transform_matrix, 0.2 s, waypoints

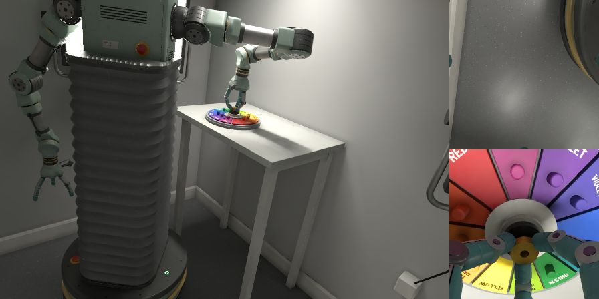R 286 -391 925, 7 6 -100, 78 63 9, 20, tips 0 -18 145, 15 9 145, -17 9 146. L 106 387 456, 0 0 -100, 0 -100 0, 142, tips 0 82 147, 71 -41 147, -71 -41 147. Base. Camera -1107 -372 1288, 92 0 -38, 5 -99 13
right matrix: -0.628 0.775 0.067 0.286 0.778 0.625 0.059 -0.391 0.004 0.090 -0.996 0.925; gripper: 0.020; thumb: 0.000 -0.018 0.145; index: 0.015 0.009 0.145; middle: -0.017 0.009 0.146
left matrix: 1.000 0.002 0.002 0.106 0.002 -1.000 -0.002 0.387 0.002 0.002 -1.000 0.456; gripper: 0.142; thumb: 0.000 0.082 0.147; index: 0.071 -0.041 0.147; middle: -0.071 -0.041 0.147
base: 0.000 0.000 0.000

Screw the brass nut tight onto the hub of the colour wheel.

right matrix: -0.642 0.764 0.065 0.286 0.767 0.639 0.061 -0.392 0.005 0.089 -0.996 0.925; gripper: 0.006; thumb: 0.000 -0.013 0.143; index: 0.005 0.007 0.141; middle: -0.007 0.003 0.141
left matrix: 1.000 0.002 0.001 0.106 0.002 -1.000 -0.001 0.388 0.001 0.001 -1.000 0.456
